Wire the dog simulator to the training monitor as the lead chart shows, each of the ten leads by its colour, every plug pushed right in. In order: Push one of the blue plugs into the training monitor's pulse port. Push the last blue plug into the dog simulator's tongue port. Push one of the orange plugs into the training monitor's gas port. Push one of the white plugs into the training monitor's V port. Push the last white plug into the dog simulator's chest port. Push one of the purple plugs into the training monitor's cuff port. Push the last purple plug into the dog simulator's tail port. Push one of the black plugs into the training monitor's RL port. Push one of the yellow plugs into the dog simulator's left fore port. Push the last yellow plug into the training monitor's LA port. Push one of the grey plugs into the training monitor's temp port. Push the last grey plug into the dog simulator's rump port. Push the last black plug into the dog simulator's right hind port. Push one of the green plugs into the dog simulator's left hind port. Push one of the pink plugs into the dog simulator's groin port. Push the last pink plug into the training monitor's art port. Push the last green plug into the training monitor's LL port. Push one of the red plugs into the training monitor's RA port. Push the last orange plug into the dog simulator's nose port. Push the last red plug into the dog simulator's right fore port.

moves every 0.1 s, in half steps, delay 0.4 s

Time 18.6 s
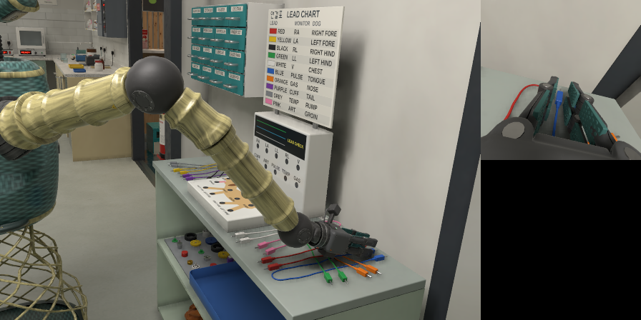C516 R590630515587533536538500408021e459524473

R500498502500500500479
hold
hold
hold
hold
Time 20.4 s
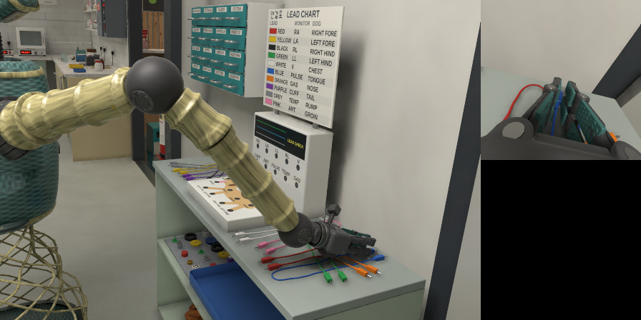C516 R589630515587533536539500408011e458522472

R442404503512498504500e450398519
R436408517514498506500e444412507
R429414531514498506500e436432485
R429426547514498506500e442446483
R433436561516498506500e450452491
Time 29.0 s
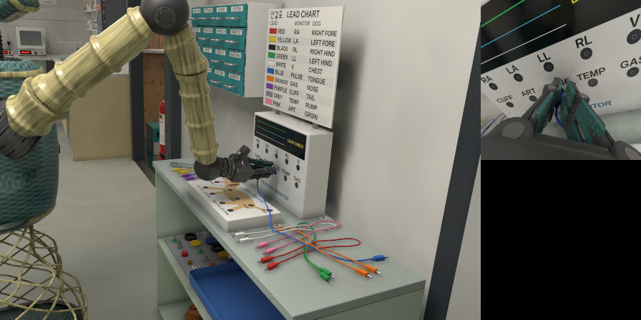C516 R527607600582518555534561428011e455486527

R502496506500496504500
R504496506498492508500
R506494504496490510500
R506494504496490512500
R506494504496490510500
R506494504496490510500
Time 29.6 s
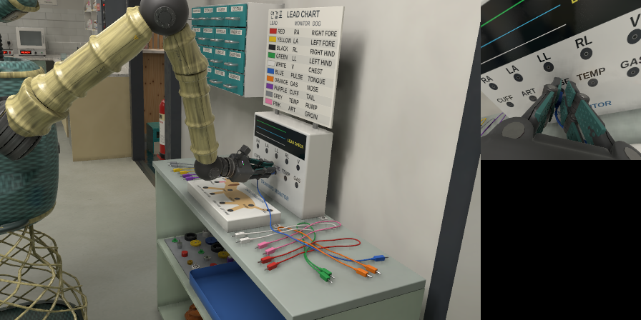C516 R527607600581520555534561429011e455485526

R506494504496490510500
R508494504498492508500
R508494506500496504500
R510494506
R514494508
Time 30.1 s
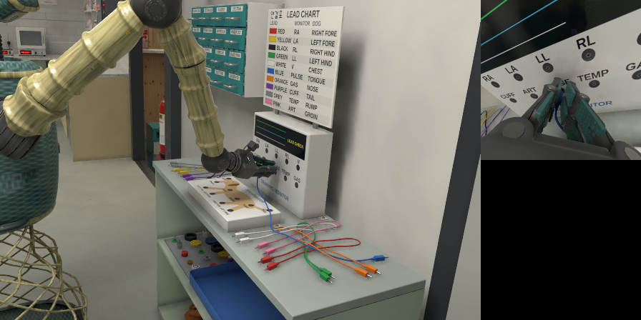C516 R528606599573531561534561429011e451482520

R516494508
R500500500500500500500
R500498500
R500498500502502498500
hold
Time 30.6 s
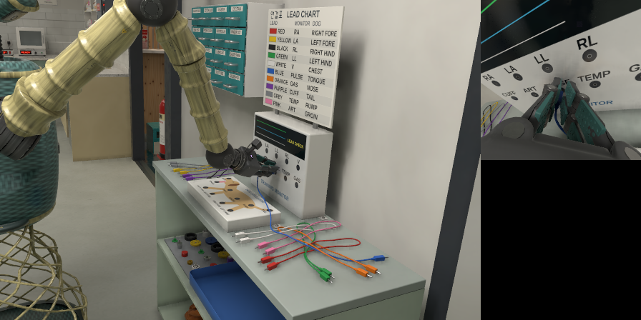C516 R529606600568536564534561429011e450481517

hold
hold
R502494502500500498500
R504494502
R508494504
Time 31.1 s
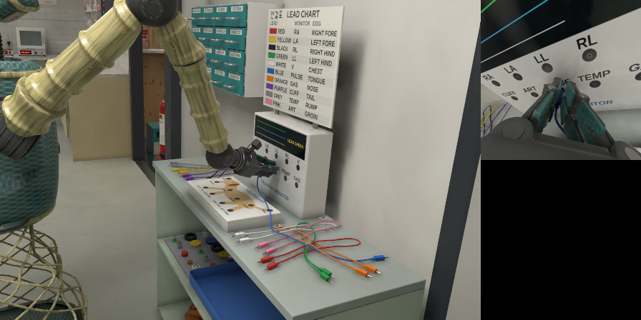C516 R529606599569536564534562429011e450481517

R512494506
R514494506
R518494508
R520494508
R500502502500500500500
hold
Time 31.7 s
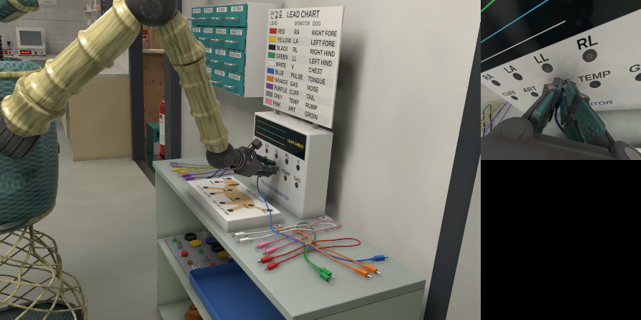C516 R529606599568537564534561429011e450481517

R500502502
hold
hold
hold
R500500500
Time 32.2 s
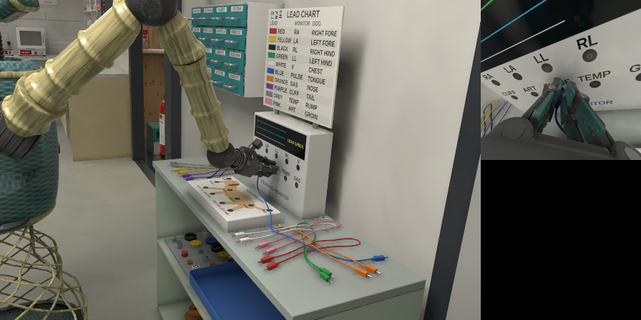C516 R529606599568537564534561429011e450481517

hold
hold
hold
R500500502500500500515
hold
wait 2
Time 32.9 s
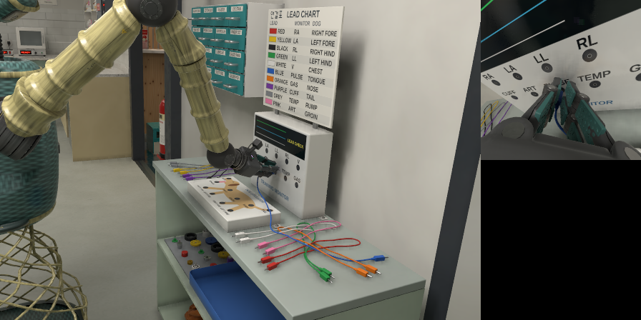C516 R529606599567537564534561429011e450481516

hold
R498500500502504496500
R498502502506512488500
R496502504508516482500
R496502502508516480500
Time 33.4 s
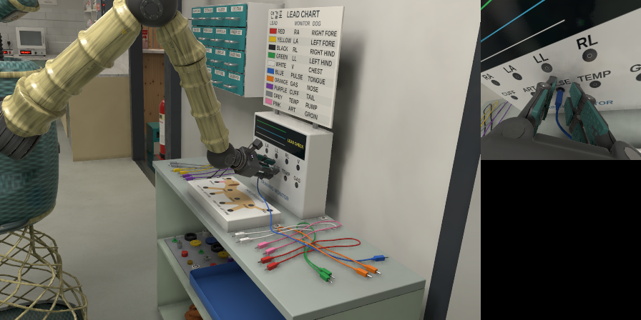C516 R529606600567537564534561429026e450481516

R496504500510516480500
R496504500510516480500
R496502502506512486500
R498500502504506492500
hold
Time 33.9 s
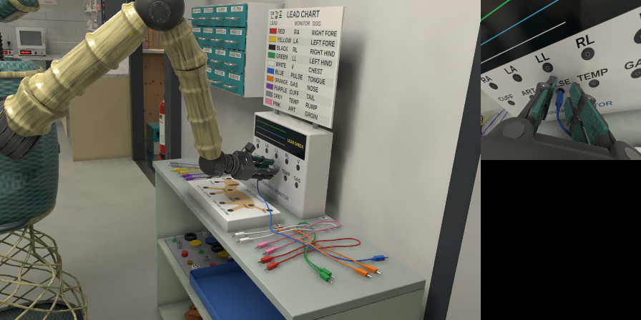C516 R528607600580521556534562429026e454485525

R500500500500500500500
hold
hold
hold
hold
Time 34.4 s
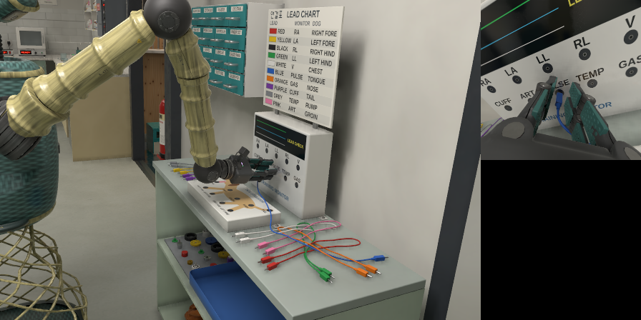C516 R528607600584514552534562429026e457488528

hold
R498498500500500500474
hold
hold
hold
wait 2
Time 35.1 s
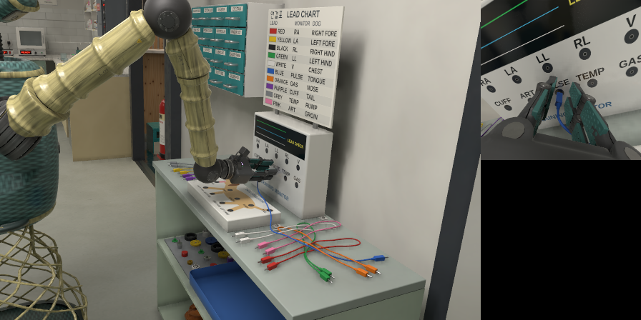C516 R528607600584514553534562429018e457488528

hold
hold
R500500502
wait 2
R502500502
R506500504
R510500506
R514500508
R516502508
R518502510
R518502510
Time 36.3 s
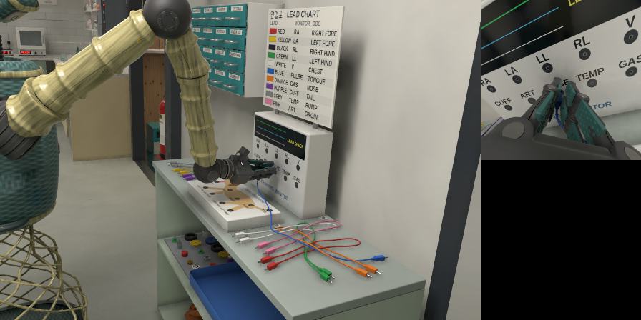C516 R528607600584515553534562429011e457488528

hold
hold
R508500504
R502500502500500500516
R502500502
